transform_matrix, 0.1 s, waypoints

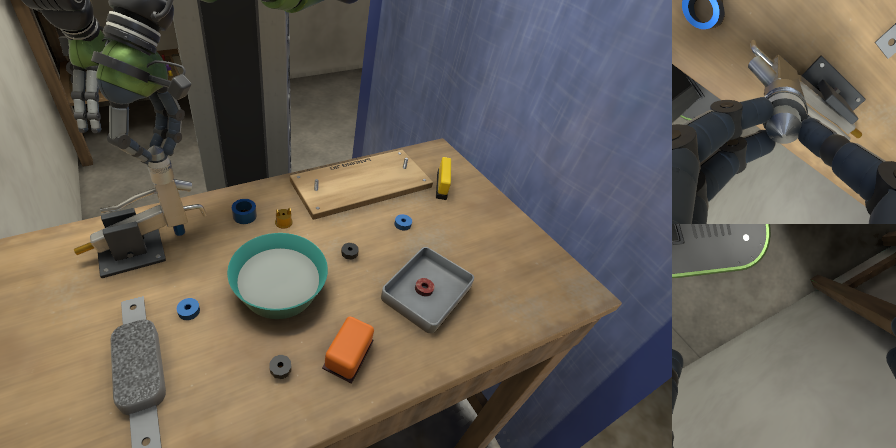R 155 -222 106, 18 0 -98, 98 0 18, 126, tips 0 -75 146, 12 74 147, -12 74 147. L 394 -46 190, 0 0 -100, 86 -51 0, 14, tips 0 17 144, 12 -15 147, -12 -12 147. Camera 923 180 563, -71 6 -70, 3 100 6
right matrix: 0.001 0.984 0.178 0.155 1.000 -0.001 -0.001 -0.222 -0.001 0.178 -0.984 0.106; gripper: 0.126; thumb: 0.000 -0.075 0.146; index: 0.012 0.074 0.147; middle: -0.012 0.074 0.147
left matrix: 0.507 0.862 -0.002 0.394 0.862 -0.507 -0.001 -0.046 -0.002 -0.001 -1.000 0.190; gripper: 0.014; thumb: 0.000 0.017 0.144; index: 0.012 -0.015 0.147; middle: -0.012 -0.012 0.147

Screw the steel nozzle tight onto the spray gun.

right matrix: 0.000 0.984 0.176 0.156 1.000 0.000 -0.002 -0.221 -0.002 0.176 -0.984 0.106
left matrix: 0.512 0.859 0.004 0.394 0.859 -0.512 -0.001 -0.044 0.001 0.003 -1.000 0.190; gripper: 0.000; thumb: 0.000 0.011 0.142; index: 0.012 -0.010 0.145; middle: -0.012 -0.008 0.145
